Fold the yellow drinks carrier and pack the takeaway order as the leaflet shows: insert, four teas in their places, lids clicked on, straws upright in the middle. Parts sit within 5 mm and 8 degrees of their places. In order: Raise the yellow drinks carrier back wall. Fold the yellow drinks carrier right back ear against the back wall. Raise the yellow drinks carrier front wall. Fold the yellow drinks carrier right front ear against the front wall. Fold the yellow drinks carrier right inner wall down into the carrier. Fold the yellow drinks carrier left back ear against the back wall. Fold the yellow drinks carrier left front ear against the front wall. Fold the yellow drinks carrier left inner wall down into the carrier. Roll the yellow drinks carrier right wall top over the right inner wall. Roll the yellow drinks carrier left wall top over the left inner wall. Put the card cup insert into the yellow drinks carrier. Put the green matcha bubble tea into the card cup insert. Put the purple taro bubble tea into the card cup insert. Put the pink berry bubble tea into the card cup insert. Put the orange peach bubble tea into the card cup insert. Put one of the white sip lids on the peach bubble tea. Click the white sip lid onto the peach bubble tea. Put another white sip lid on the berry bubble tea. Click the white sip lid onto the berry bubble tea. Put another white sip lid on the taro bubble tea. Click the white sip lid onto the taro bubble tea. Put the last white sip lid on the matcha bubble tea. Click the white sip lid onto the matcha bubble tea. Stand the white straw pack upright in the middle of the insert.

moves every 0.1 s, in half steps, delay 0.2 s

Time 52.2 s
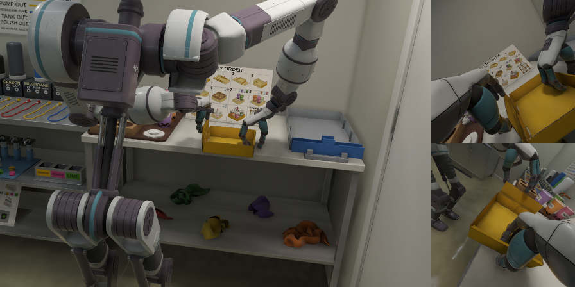C521 R549656673505600498402506517029t522534654i530585655m506581654e582506617 L495635669510590541479543412059t521482653i530402655m506402654e376625657

Ri500508501 L501506510480514506500
L495506508488528504500t502501501i500499500
Ri501507501 L490506508491536504500t501502500i500499500m500499500
L489502507492538502500m500499500
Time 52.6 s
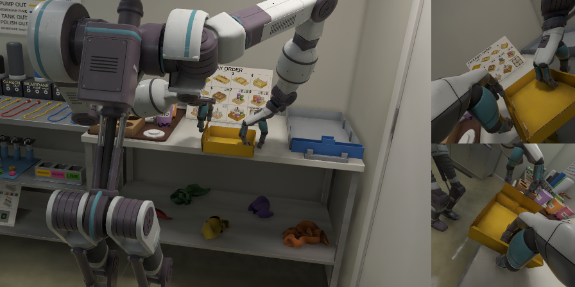C521 R549656673505600498402506517029t522534654i530585655m506581654e582506617 L496635669508596526471528408060t521482654i529401655m506401654e377624657

Ri501506502 L490500505493538503500t500503499i500498500m500497500e435466516
L491500504493538503500t500502499i500499500e435462516
Ri500505501 L491502506493540503500t500502500i500498500m500496500e437462514
Ri500505501 L490504508494540501500e437464510
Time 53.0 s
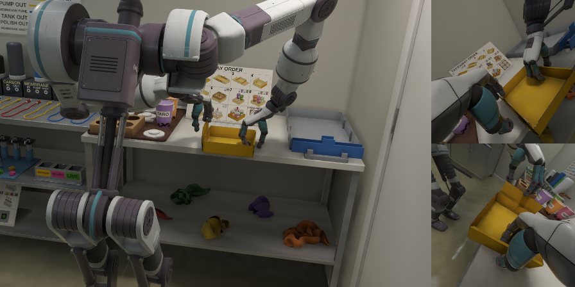C521 R549656674505600498402506517029t522534654i530584655m506581654e582506617 L494636670511597520450523416063t521484654i530400655m506400654e365619660

L493508507497538501500t500503500i500497500m501495500e441466508
Ri500504501 L498514506498538499500t500501500m501497500e447468505
L504522505502538494500t500503500i500498500m501495501e448480496
L506532506505536489500t500501500m501497501e446492487
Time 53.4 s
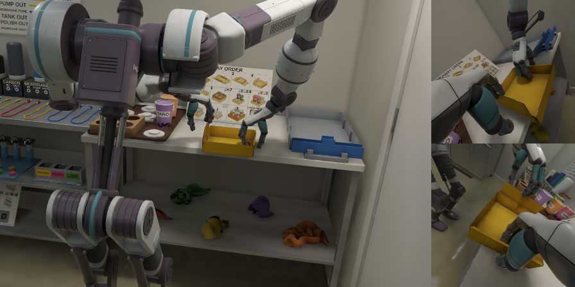C521 R549656674505600498402506517029t522534654i530584655m506581654e582506617 L492636670514598514427520434071t521487653i530396655m505396654e354612663

Ri500503501 L507540507508532484500i499503500e451500481
L511544509511530483500t500498500i499501500m501500500e455504478
Ri500502501 L511542509511528483500t500496500i499504500m501501500
L512540507511526483500t500493500i499506501m501501500
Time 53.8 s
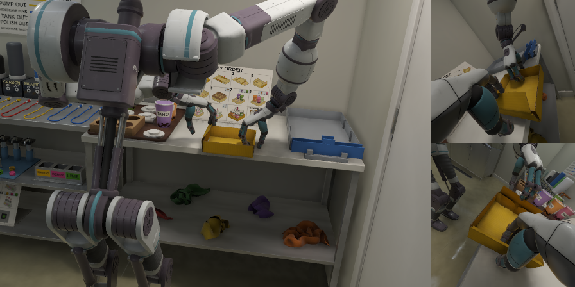C521 R549657673505600498402505517028t522534654i530584655m506581654e582506617 L494640671526595515416530454075t521488653i531389654m505396654e344609661

L512534507510522485500t500495500
Ri500502501 L514528509509518489500t500496499i499506500m500501500
L516522508507516493500t500497500i499505500m500502500
Ri500501501 L519518507507514497500t500497500i500505500m500503500
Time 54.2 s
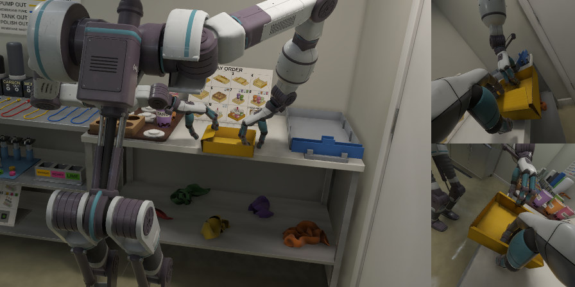C521 R548657673505600498402505517028t522534654i530583655m506581654e582506617 L497646673539590517414542472067t521482653i530392655m506397654e338610657

L520512506504512500500t500496500i500505500m500504500
Ri501501501 L520510506504512505500t500495500i500505500m500504500
L517512506502512508500t500493499i500506499m500504500
L515512507501510513500t500493499i500506499m500505500
